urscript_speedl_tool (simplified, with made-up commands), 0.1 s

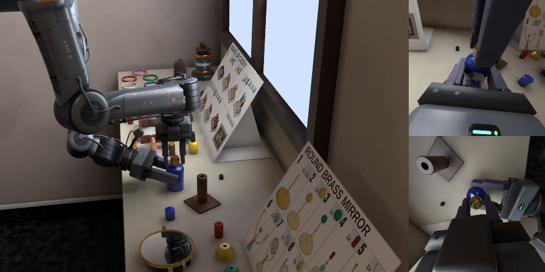R -90 701 1245, 0 100 0, -100 0 -8, 36. L -89 749 1244, 96 25 -15, -15 0 -99, 50. Base. Camera 799, 0 45 89, 100 1 0

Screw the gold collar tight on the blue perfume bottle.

right: speedl(in_tool([0.000, 0.000, 0.000, -0.01, 0.04, -1.12]), a=5)
right: rq_move(255)
left: speedl(in_tool([0.000, 0.000, 0.000, 0.00, 0.00, 0.00]), a=5)
left: rq_move(147)
set_base([0.000, 0.000, 0.00])
